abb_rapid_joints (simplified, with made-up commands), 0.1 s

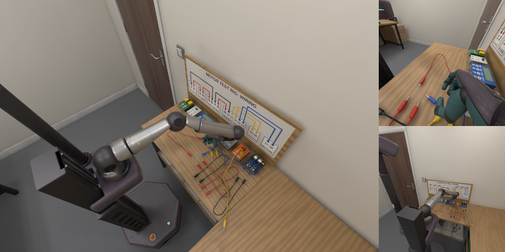R joints 8 87 -42 38 -117 -110 63, 552 -120 895, -50 -1 -87, -2 100 1, 10, tips 18 29 106, 17 65 108, 6 43 74, -10 40 66, -21 39 60. Torso joints 778. Base. Camera 174 -523 1862, 33 50 -80, 78 -62 -7
MoveAbsJ [8.0,86.9,-42.4,37.9,-116.8,-109.5,63.1], v10, fine, tool0;
g_MoveTo 9.8;
Set_thumb [17.8,29.2,106.1];
Set_index [17.5,64.6,108.0];
Set_middle [6.4,43.4,74.0];
Set_ring [-10.1,40.2,65.9];
Set_little [-21.1,38.8,59.7];
Set_torso [777.6];
Set_base [0.0,0.0,0.0];

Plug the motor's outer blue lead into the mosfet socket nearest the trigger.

MoveAbsJ [7.5,89.6,-42.3,40.3,-116.7,-106.2,59.6], v200, fine, tool0;
g_MoveTo 10.0;
Set_thumb [17.3,28.7,106.1];
Set_index [17.4,64.3,107.9];
Set_middle [6.4,43.3,73.5];
Set_ring [-10.2,40.3,65.5];
Set_little [-20.8,38.8,59.7];
